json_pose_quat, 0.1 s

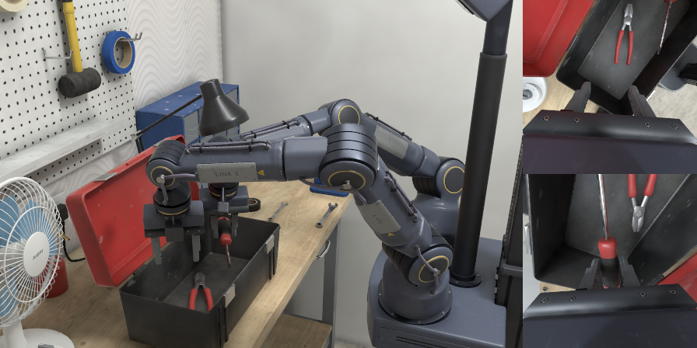R 515 162 126, 12 -22 -97, 87 50 -1, 32. L 501 408 197, 12 -21 -97, -87 -50 0, 63. Camera -38 1277 789, 35 -85 -38, -93 -38 -1
{"right": {"position": [0.515, 0.162, 0.126], "rotation": [0.105, 0.497, 0.859, -0.065], "gripper": 0.032}, "left": {"position": [0.501, 0.408, 0.197], "rotation": [0.063, 0.859, -0.498, 0.106], "gripper": 0.063}}

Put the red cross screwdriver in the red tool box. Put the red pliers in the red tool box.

{"right": {"position": [0.516, 0.162, 0.086], "rotation": [0.105, 0.497, 0.859, -0.063], "gripper": 0.000}, "left": {"position": [0.489, 0.459, 0.206], "rotation": [0.062, 0.859, -0.497, 0.104]}}
